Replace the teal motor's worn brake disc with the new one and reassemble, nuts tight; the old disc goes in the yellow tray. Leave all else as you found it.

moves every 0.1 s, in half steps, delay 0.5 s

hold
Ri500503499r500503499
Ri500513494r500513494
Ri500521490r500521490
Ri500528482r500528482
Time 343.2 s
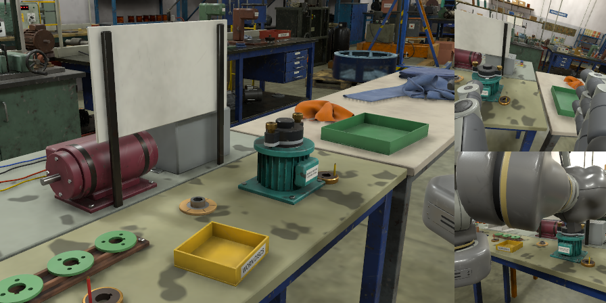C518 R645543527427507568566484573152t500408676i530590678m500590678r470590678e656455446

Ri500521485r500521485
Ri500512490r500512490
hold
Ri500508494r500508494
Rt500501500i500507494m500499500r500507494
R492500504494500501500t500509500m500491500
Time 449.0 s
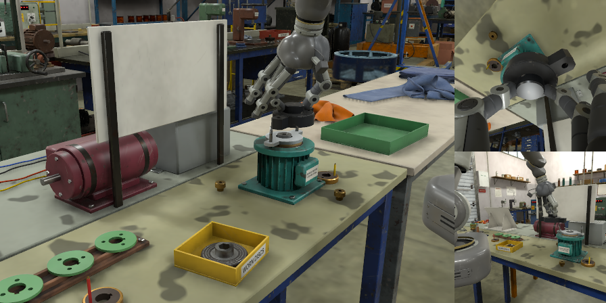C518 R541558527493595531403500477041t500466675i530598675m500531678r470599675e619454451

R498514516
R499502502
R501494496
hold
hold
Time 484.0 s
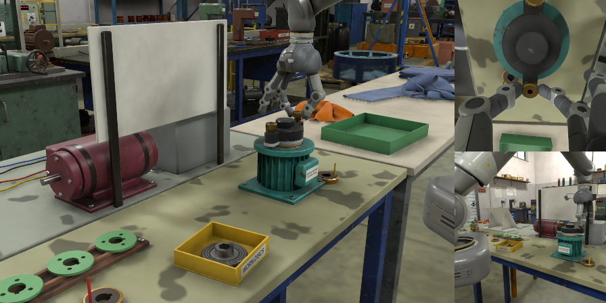C518 R549573561500600500422500562023t500476676i530595677m500522677r470594676e611476490

R460502510t500503499m500507501
R475502524i500514492r500513493
R486500532t500503499i500517491r500522488
R501502538i500519489m500502500r500520489
R516502542t500502499i500516489r500514491
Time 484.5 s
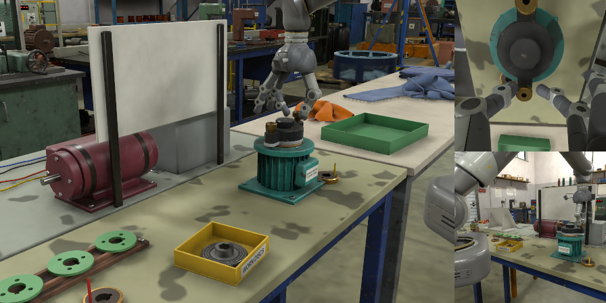C518 R543573560501600499422501562032t500467677i530595677m500522677r470594676e607478491

R531502538r500511492
R540502530t500495500i500508493r500509493
R544502515t500492501i500506494
R538502499t500491502r500502498
R524500481t500491502i500503497r500502498
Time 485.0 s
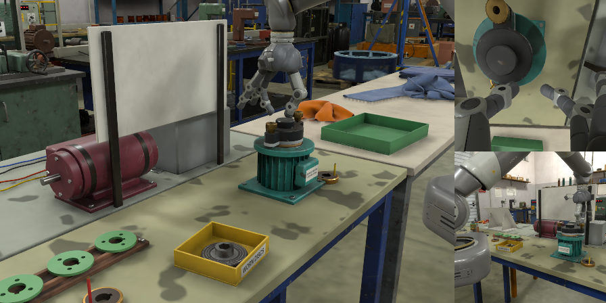C518 R537573566500600499422501562032t500473675i530613667m500528678r470614665e603484496

R514500468t500492502r500503497e525474484
R499500462t500494502
R486500459i500501500
R472502464t500500501r500504496
R463502472t500503500
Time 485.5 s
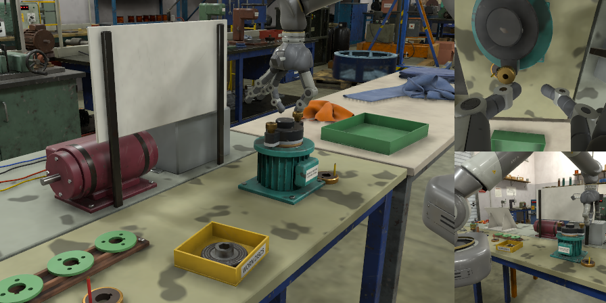C518 R547573570500600500422500562035t500470675i530624657m500528678r470622660e608482496

R463502489t500506499
R466500505t500508499
R476500519t500508498
R484500531t500509498
R500500540t500508498
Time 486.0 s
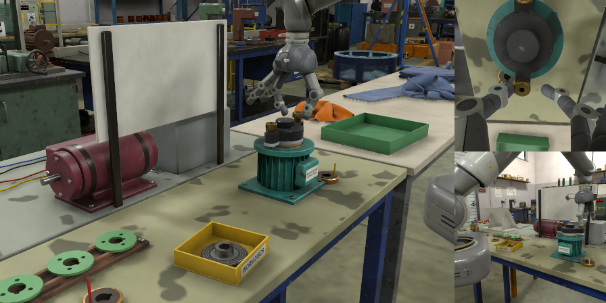C518 R545573562500600500421500562044t500461677i530625656m500528678r470622659e609478492

R516500542t500506499
R531502538
R540504530t500497501
R541502516t500494502
R536502499t500492502
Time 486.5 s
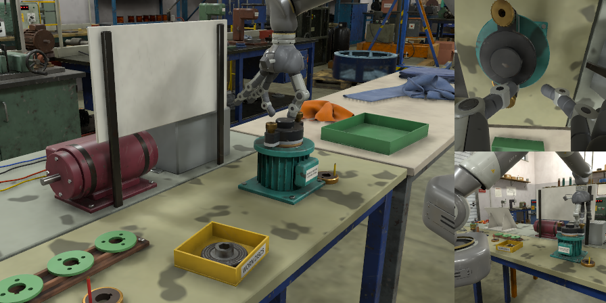C518 R537574564500600499422501562036t500469676i530625657m500528678r470622659e603484495

R526500482t500491502
R516500469t500491502
R501500463t500492502
R485500456
R471500463
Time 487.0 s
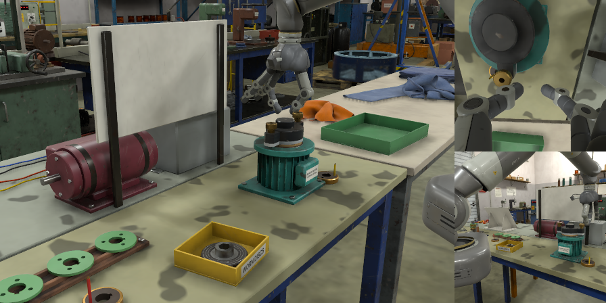C518 R546574571500600500421500562030t500475675i530625657m500528678r470622659e607484497

R462502474t500502500
R463502489t500505499
R466502505t500507499
R474500518t500508498
R484500531t500509498
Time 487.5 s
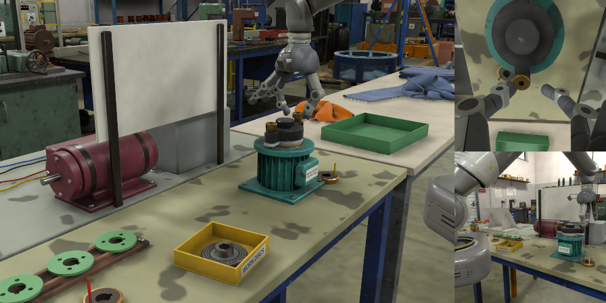C518 R546574562500600500421500562044t500462677i530625657m500528678r470622659e609478492

R498500539t500508498
R514500541
R530502540
R540504530
R542504517t500494502
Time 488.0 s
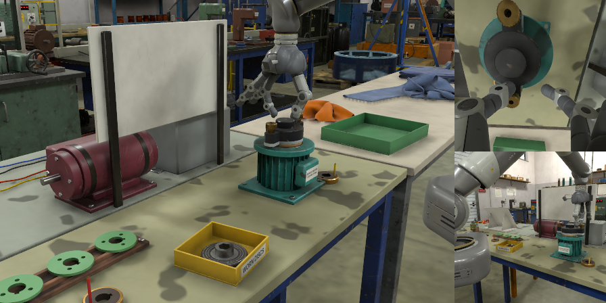C518 R538574562500600499422501562040t500465677i530625657m500528678r470622659e604482494

R537502501t500492502
R526500482t500491502
R516500469t500491502
R505500461t500492502
R497500458t500494502e516478482
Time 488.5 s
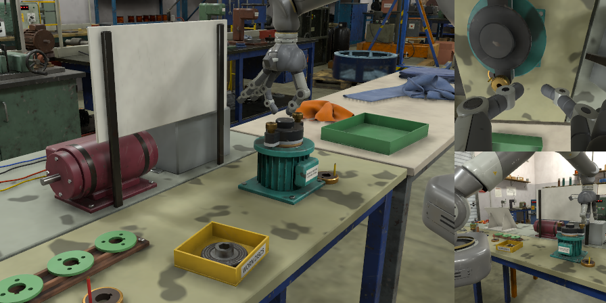C518 R543574571501600500422501562028t500477673i530625657m500528678r470622659e606485497

R496500465
R506500479
R510500490t500503499
R504498498t500504499
Rt500504499
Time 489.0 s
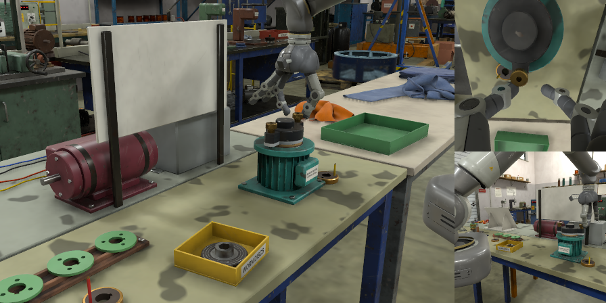C518 R549574565500600500421500562039t500466676i530625657m500528678r470622659e611478493

hold
Rt500505499m500496500r500503498
Rt500512499m500490500
Rt500508498i500498501m500489497r500501499
Rt500502500i500499500m500498500r500501499
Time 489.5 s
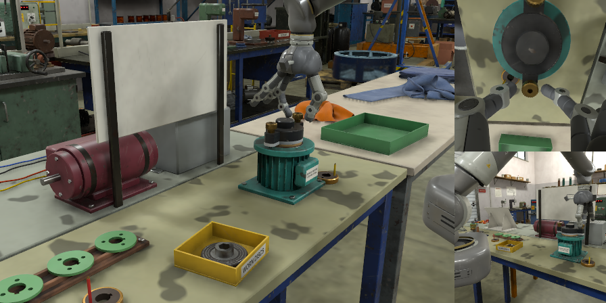C518 R549574561500600500421500562039t500467676i530625657m500528678r470622659e612476491

Rt500504499m500493498
Rt500516495i500496503m500476491r500495504
Rt500527489i500495504m500461481r500493506
Rt500530486i500493506m500457476r500493506
R500498500500506500500t500530486i500492506m500457476r500492506
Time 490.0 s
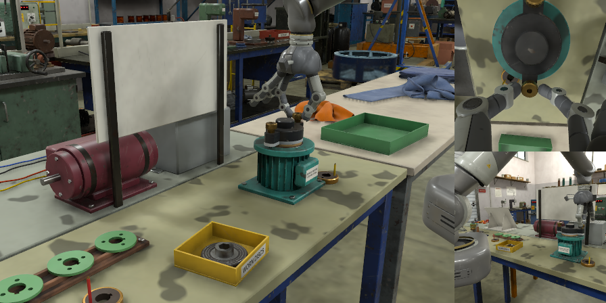C518 R549574561500600500421500562025t500474676i530623658m500522677r470624658e612476491

R500498500500542500500i500492506r500492506
R500498500500578500500i500492505r500492506
R500498500500594500500i500492505r500492505
R500498500500596500500i500492505r500492505
R500498500500596500500i500493504r500493504
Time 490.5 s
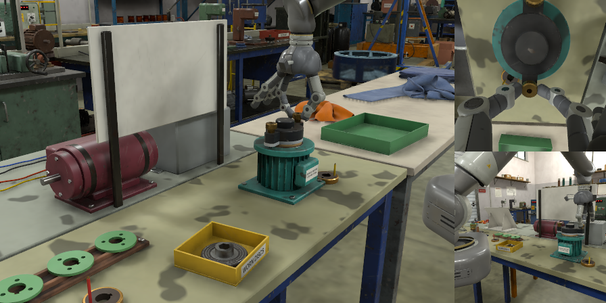C518 R549574561500600500422500562021t500476675i530618662m500520677r470618663e612476491

R500498500500596500500i500493504r500493504
R500498500500596500500i500493504r500494503
R500500500500596500500
R500500500500596500500i500494503r500496502
R498500499500596500500i500495503r500496502
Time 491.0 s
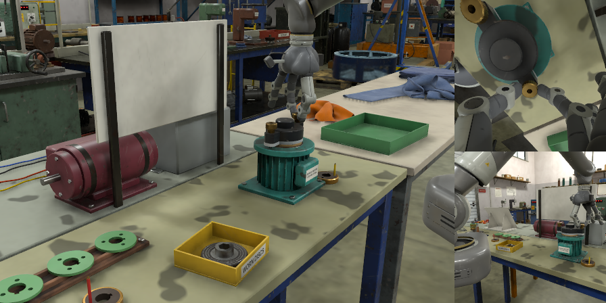C518 R549574561500600500487500599021t500476675i530606670m500520677r470606671e607475488

R498500499500596500500e487500490
R500500500500590500500
R499498502500554500500
R499498502500518500500
hold
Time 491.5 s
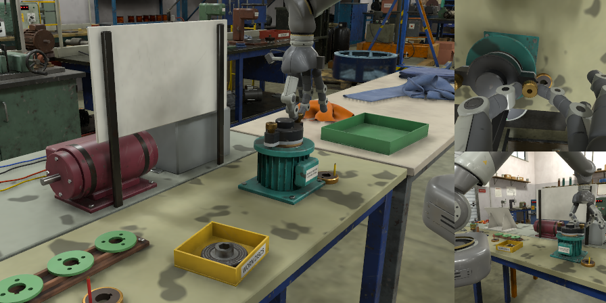C518 R549574561500600500572500569021t500476675i530598675m500520677r470599675e602474484

hold
hold
hold
hold
R500500500500520500500
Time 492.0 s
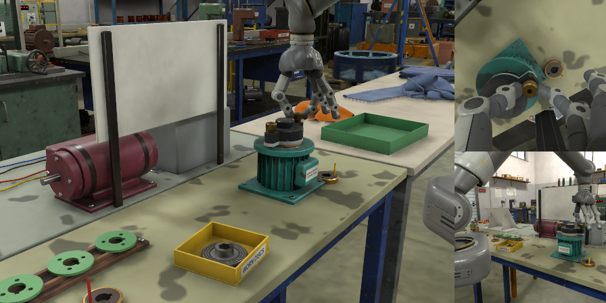C518 R550574561500600500597500523021t500476675i530595676m500520677r470596676e600474483

R498500499500538500500
R498498499500526500500
hold
hold
R500500500500544500500
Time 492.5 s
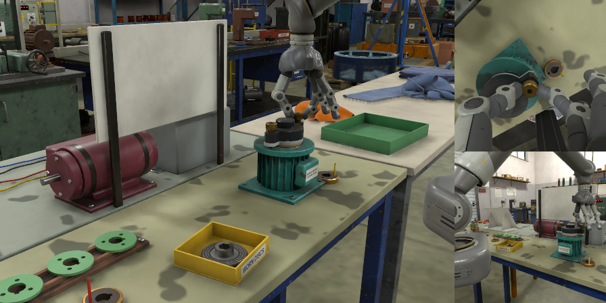C518 R550574561500600500599500517021t500476675i530595676m500520677r470596676e600474482

R500500500500584500500
R500498500502562501500
R500498500502522501500
hold
hold
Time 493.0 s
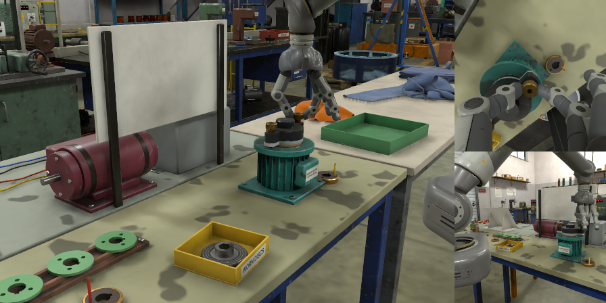C518 R550574561501600500600499491021t500476675i530595676m500520677r470596676e598474481

hold
R499500502499544502500
R499500502499582502500
R499498502500562500500
R499498502500524500500
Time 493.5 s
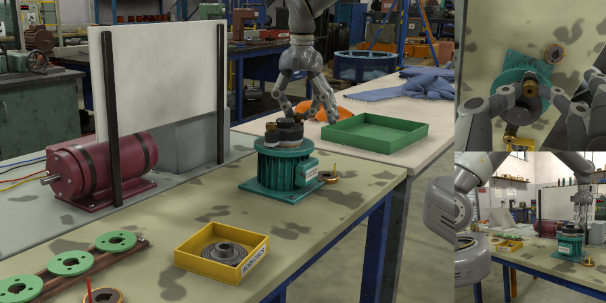C518 R549574561500600500593500464021t500476675i530595676m500520677r470596676e597474480

hold
hold
R500500500502544501500
R500500500502582501500e487498490
R499498502501562498500
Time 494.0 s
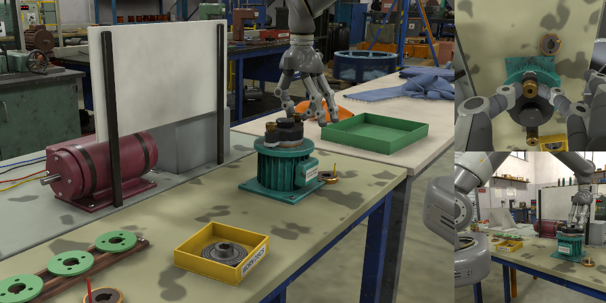C518 R549574561500600499571500429021t500476675i530595677m500520677r470596676e594474479

R499498502500524500500
hold
hold
R500498500500512500500
R500498500500526500500
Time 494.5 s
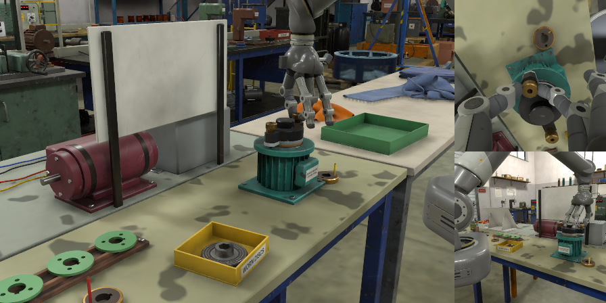C518 R549574561500600500537500407021t500476675i530595677m500520677r470596676e592474478

R499498502500530500500
R500500500500530500500e474506485
R500502500501530498500e450512470
R500500500501530498500e436520465
R500500500500530500500e438526466
